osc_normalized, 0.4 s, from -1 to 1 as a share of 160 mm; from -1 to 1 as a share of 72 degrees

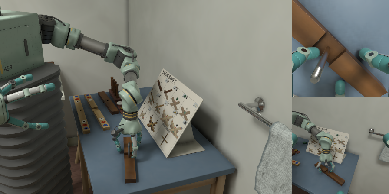R 389 -200 1168, 43 90 -7, 82 -42 -39, 142, tips 0 -82 147, 71 41 147, -71 41 147. L 479 151 804, 0 -4 -100, -97 -25 1, 72, tips 0 43 147, 40 -23 147, -37 -22 147. Base. Camera 899 -700 1477, -35 84 -42, 92 39 2

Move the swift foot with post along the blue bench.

[0.006, -0.001, -0.002, 0.000, 0.000, 0.000, -1.00, 0.000, 0.000, 0.000, 0.000, 0.000, 0.000, 0.000, 0.000, 0.000, -0.015, 0.087, 0.032, 0.016, -0.004, 0.145, -0.15, 0.000, 0.000, 0.000, -0.029, 0.017, -0.002, 0.000, 0.000, 0.000, 0.000, 0.000, 0.000]
